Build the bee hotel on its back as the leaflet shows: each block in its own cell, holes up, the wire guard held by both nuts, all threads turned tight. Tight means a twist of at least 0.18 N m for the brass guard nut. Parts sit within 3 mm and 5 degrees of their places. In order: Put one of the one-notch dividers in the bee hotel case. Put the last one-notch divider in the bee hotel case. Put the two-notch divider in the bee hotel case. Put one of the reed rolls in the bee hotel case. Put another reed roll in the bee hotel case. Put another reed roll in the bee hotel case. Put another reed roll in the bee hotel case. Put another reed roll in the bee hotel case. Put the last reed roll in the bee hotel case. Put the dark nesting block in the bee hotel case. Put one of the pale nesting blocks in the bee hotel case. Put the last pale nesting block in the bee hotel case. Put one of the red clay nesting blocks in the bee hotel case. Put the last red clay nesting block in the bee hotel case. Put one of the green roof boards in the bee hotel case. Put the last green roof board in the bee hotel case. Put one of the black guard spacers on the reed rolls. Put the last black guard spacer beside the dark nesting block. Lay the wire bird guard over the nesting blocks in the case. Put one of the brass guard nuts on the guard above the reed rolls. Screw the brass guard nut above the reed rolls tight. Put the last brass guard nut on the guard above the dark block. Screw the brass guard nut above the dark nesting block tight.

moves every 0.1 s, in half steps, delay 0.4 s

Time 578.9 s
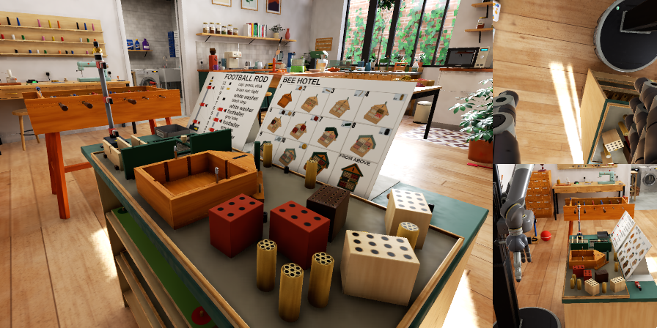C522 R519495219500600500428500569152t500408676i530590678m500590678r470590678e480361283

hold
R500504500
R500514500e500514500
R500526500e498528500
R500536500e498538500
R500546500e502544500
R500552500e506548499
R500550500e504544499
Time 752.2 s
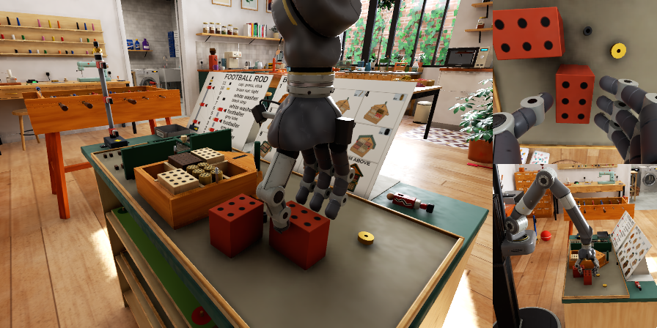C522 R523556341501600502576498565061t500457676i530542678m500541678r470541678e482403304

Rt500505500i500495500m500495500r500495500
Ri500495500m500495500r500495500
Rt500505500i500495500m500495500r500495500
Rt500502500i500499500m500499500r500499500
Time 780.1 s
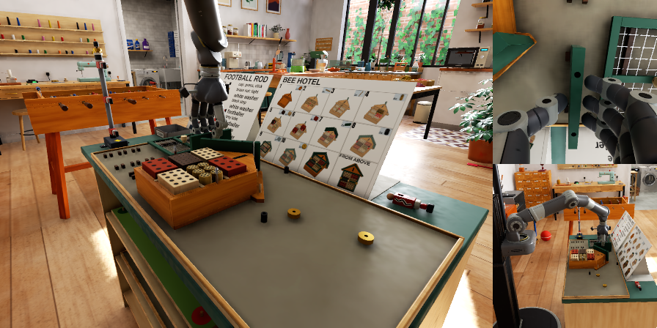C522 R473556456497600504436494576021t500477676i530521678m500521678r470522678e469446363

Rt500507497i500497498m500497498r500497498
Rt500512495i500495498m500495498r500495498
R500492500m500495498
R500484500i500495498m500495498
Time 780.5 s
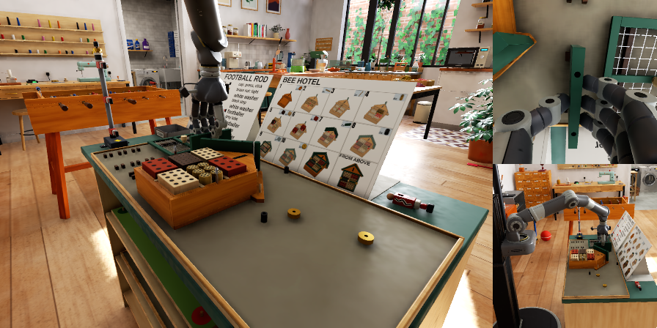C522 R473556456497600504436494576012t500481676i530516678m500516678r470516678e469446363

R500474500i500494498r500495498
R500470500m500494498r500494498
R500472500
R500480498
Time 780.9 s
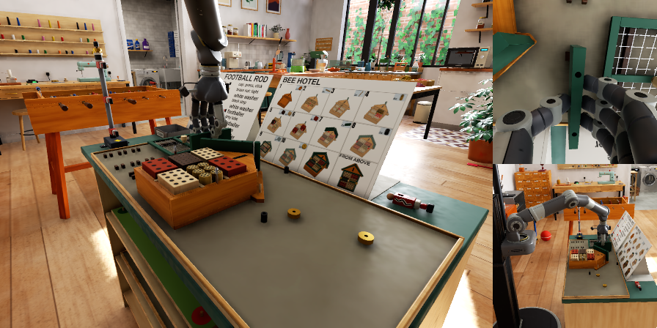C522 R473555456497600504436494576010t500483675i530516678m500516678r470516678e469445363

hold
R500496500
hold
hold
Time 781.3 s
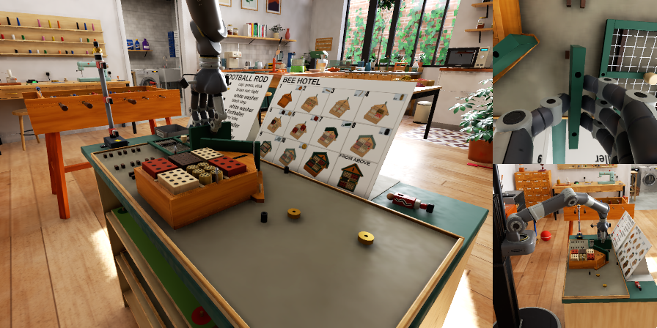C522 R473549456497600505436494576009t500483675i530516678m500516678r470516678e469442362

R502484500500496500500
R502464498500492500500
R505440491500486500500
R511424482500478502500e514462472
R523420466500474502500
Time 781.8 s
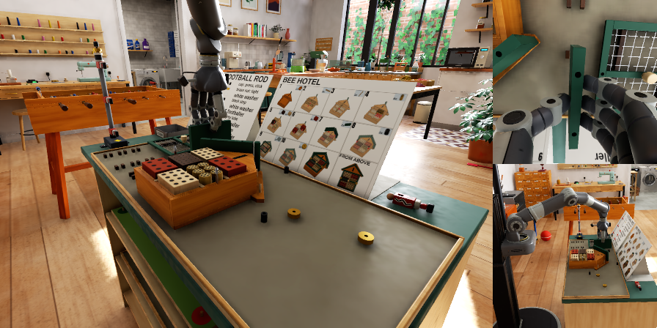C522 R473548456497600504435495576009t500483675i530516678m500516678r470516678e469441362

R533428450500470500500
R541446437500468500500
R549466425500466500500
R552486421498466502500
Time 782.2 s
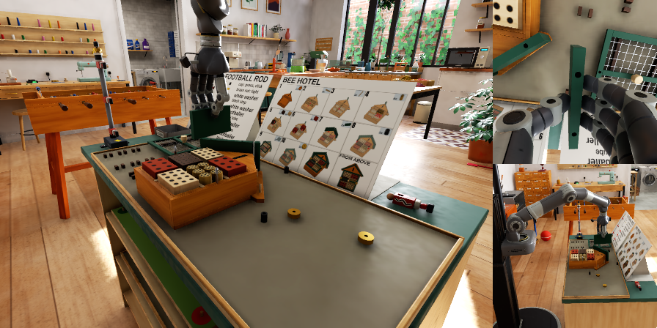C522 R475534453495600505426494566009t500483675i530516678m500516678r470516678e470435358

R552496419498466502500
R552500419498466500500
R554500419498466500500e532482436
R554500419498468502500
